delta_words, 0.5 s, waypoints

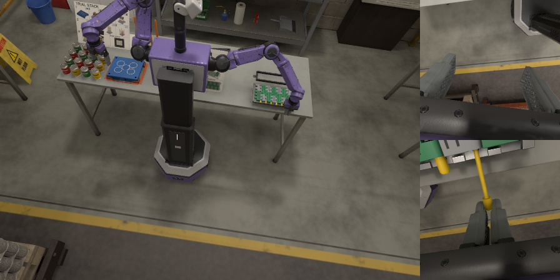R 647 1476 1104, 0 100 -1, 99 0 -13, 10. L -571 1169 1208, 0 100 0, 91 0 -41, 94. Base. Camera 1525, 6 86 50, 100 -7 0

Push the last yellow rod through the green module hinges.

R right 6 away 50 tipaway 0 close 10 L right 0 tipaway 0 B500500500
